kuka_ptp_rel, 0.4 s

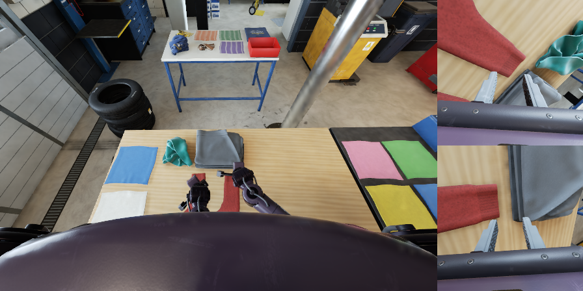R joints -7 21 -44 100 22 -60 117, 417 -92 904, 47 0 -88, 88 0 47, 40. L joints -9 18 -58 101 64 -58 -52, 352 106 905, 48 17 -86, 65 59 48, 41. Torso joints 943. Base. Head 0 58. Camera 122 0 1639, 53 0 -85, 0 -100 0

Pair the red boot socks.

R: PTP_REL {A1 -0.06, A2 -4.37, A3 5.58, A4 -1.45, A5 -6.83, A6 -5.74, A7 -0.62}
L: PTP_REL {A1 -2.43, A2 -3.63, A3 1.91, A4 0.69, A5 7.24, A6 -4.29, A7 2.60}
L: GRIP(38.2)
